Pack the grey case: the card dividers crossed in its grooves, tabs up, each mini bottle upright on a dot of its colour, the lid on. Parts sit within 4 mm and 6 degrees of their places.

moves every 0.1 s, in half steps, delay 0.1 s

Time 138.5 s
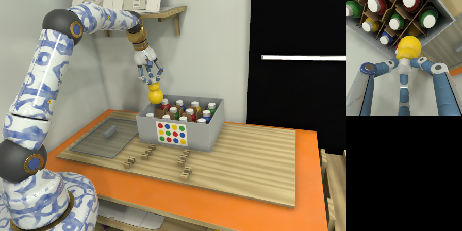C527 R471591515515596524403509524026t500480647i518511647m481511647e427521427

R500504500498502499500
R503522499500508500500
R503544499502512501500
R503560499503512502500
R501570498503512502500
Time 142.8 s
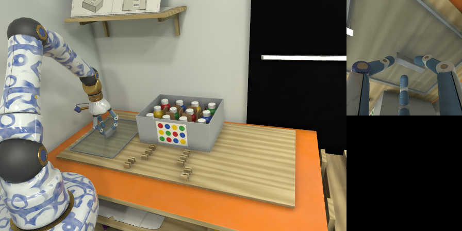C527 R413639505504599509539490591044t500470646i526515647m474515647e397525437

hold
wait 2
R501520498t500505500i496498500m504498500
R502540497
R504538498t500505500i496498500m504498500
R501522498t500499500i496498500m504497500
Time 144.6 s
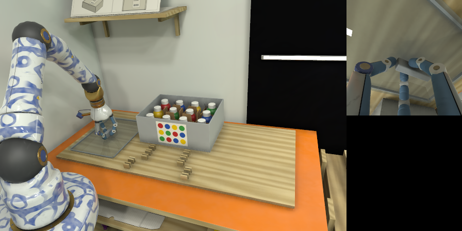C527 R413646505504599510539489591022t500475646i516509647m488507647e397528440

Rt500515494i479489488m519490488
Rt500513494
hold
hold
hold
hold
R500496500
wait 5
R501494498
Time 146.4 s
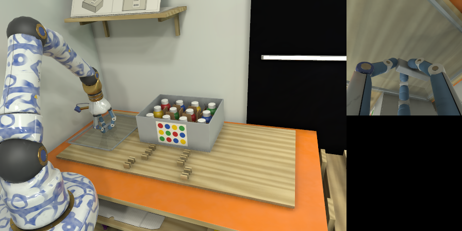C527 R413636505504599511539489591019t500477645i515508647m488507646e397524436

R500392500503500499500t500518492i473485481m526487481
R504394500504502498500i473486481
R527406502501514498500
R553426501500530500500e502490485
R580456504500546500500
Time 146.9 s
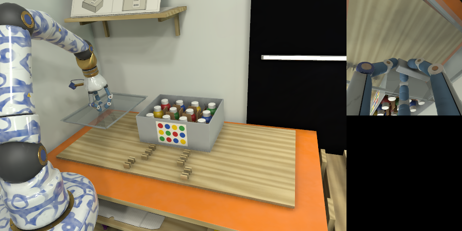C527 R417610505506599512545486588018t500478645i514508646m488506646e397515424

R596480504500558500500
R605494505498562499500
R607498504500562500500
R606498503500560500500
R606498503500560500500
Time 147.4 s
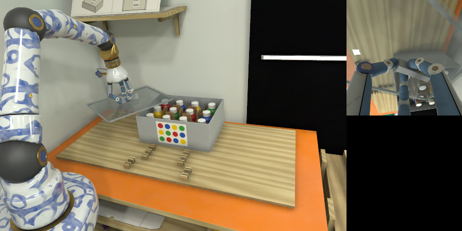C527 R442606505510599507583487554018t500478645i514508646m488506646e401518429

R606500506501560498500
R606502506501560498500
R606504506501558498500i472486481m526488482
R606506506499558497500
R605508505499558497500
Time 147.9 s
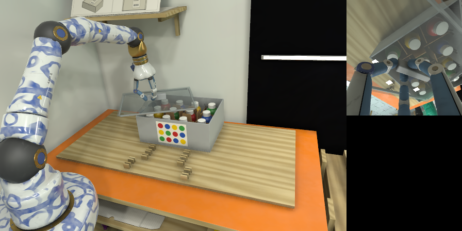C527 R467606506513599501599487509018t500478645i514508646m488506646e412529440

R605508505501556498500
R591506504501548498500
R572504504500538496500
R540500503500522496500
hold
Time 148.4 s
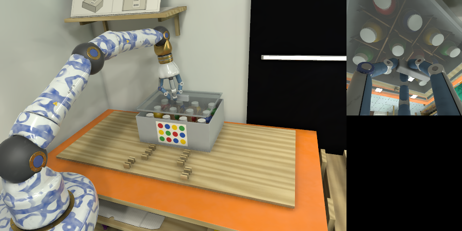C527 R493609506513599494591486462018t500478645i514508646m488506646e430547448

Rm527489481
hold
R500500500
R497506501500498500500
R493512500500496500500
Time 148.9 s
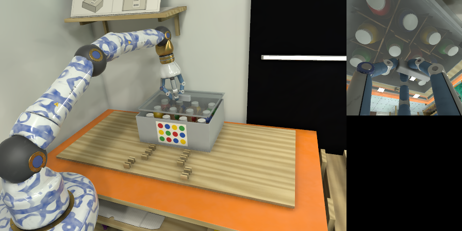C527 R493609507514599494591485461018t500478645i514508646m488507646e432549448

R493516500501496498500
R493516500501496498500
R496516500
R498516499
R500516500t499516492i471486480m527489482
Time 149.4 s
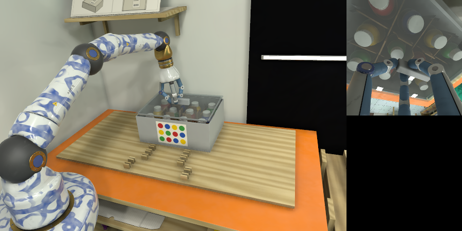C527 R492613507514599495592485464018t500478645i514508646m488507646e430547448

R500514500
R500508500
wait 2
R500504500t500508497i484492492m515494492
Rt500499500i499500500m501500500
Ri501500500m499500500
Rt500499500i501501500m499501500
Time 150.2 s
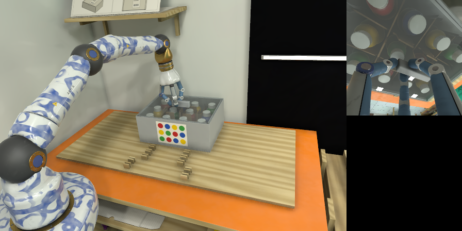C527 R492616507514599495592485464021t500477645i515509647m487507647e429548449

Rt500498500i501501499m499501499
Rt500497500i502501499m498501499
Rt500488501i511506499m489507499
R500498500t500479502i516509500m482511500
R498490499t500475502m483510501
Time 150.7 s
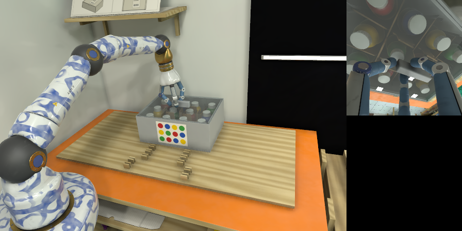C527 R492616507514599495592485464034t500472644i522513646m480511646e429548449

R498482499t500477501m490506501
R494464494499500497500t500485500
R488448481502500497500t500503500
R470448456t500511501
R455458431502500504500t500513500
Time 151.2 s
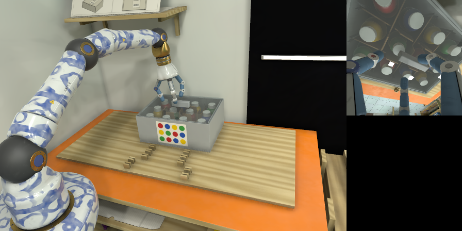C527 R491610505515599495592484464069t500448646i533519646m467519647e427543447

R445472418502500508500t500509500
R442482414501500510500e447422440
R442486414500500512500t500502500
R442486414502500513500
R443486412502500513500
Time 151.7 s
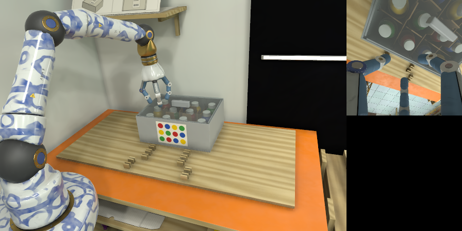C527 R475602484508600499593492464060t500462647i533519646m467519647e413521432

R444486415500500512500
R453488430499500509500
R465492449499500509500
R483496474
R495498490
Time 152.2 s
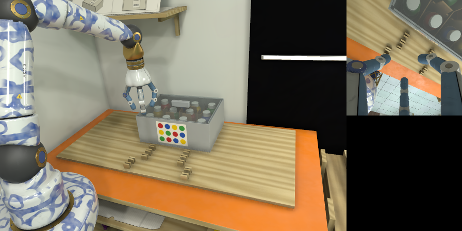C527 R464599467501600501593499464060t500462647i533519646m467519647e407509413

hold
R500500500
hold
hold
hold
hold
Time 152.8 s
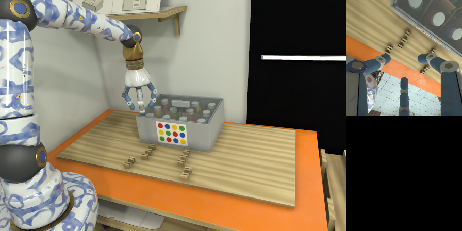C527 R463599466500600500593500464060t500462647i533519646m467519647e407509413

hold
hold
hold
hold
hold
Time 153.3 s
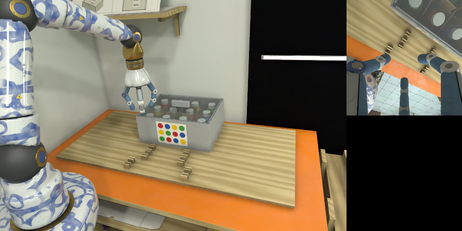C527 R463599466500600500593500464060t500462647i533519646m467519647e407509413

hold
hold
hold
hold
hold
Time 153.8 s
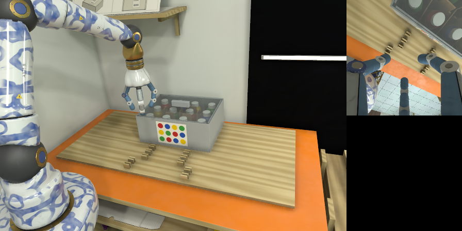C527 R463599466500600500593500464060t500462647i533519646m467519647e407509413

done
